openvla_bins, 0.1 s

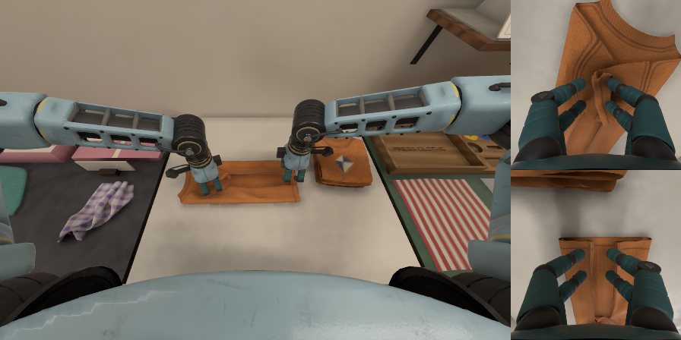R 110 3 545, 0 46 89, 0 89 -46, 28, tips 18 -22 131, 19 22 131, -19 22 131, -19 -22 131. L -141 41 545, -2 51 86, -37 -80 46, 28, tips 19 22 131, 19 -22 131, -19 -22 131, -19 22 131. Base. Head 0 57. Camera 513, 0 -54 -84

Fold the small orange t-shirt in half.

128 129 125 128 130 132 64 128 128 128 128 128 128 128 128 128 128 128 128 129 131 127 128 128 128 63 128 128 128 128 128 128 128 128 128 128 128 128 128 128 128 128 128
